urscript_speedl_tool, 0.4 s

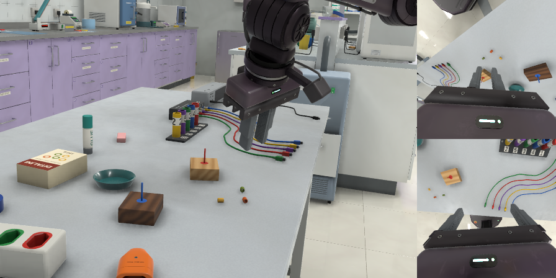R 98 91 1018, 0 100 0, 11 0 99, 110. L 82 191 722, -4 90 43, -79 24 -57, 22. Camera 313, 1 26 96, 100 -5 0

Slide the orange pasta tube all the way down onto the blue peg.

speedl(in_tool([0.000, 0.000, 0.000, 0.00, 0.00, 0.00]), a=5) # right
rq_move(0) # right
speedl(in_tool([0.015, 0.012, 0.148, 0.19, -0.56, 1.01]), a=5) # left
rq_move(204) # left
